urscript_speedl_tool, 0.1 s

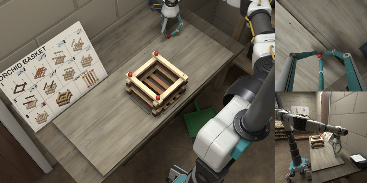R 138 1222 1095, 0 100 0, 51 0 86, 31, tips 0 -22 200, 19 11 200, -19 11 200. Base. Camera 1264, -1 85 52, 100 1 0

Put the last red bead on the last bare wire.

speedl(in_tool([0.000, 0.000, 0.021, 0.00, 0.00, 0.00]), a=5)
rq_move(211)
set_thumb([0.000, 0.000, 0.000])
set_index([0.000, 0.000, 0.000])
set_middle([0.000, 0.000, 0.000])
set_base([0.000, 0.000, 0.00])
